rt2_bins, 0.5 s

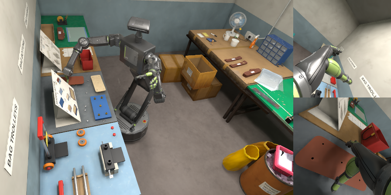R 491 -444 37, 4 -5 -100, -59 -81 2, 96, tips 15 -33 109, 21 127 110, 4 128 111, -12 128 107, -30 123 86. L 472 439 591, 99 -12 8, -10 -97 -22, 96, tips 15 12 123, 21 -106 124, 4 -106 125, -13 -107 122, -28 -104 102. Base. Camera 1219 944 1332, -61 -38 -70, -64 76 15

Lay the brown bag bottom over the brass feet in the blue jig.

0 127 128 111 123 132 128 0 128 128 128 128 128 128 128 128 128 128 128 128 128 128 128 128 128 128 128 128 128 0 128 128 128 128 128 128 128 128 128 128 128 128 128 128 128 128 128 128
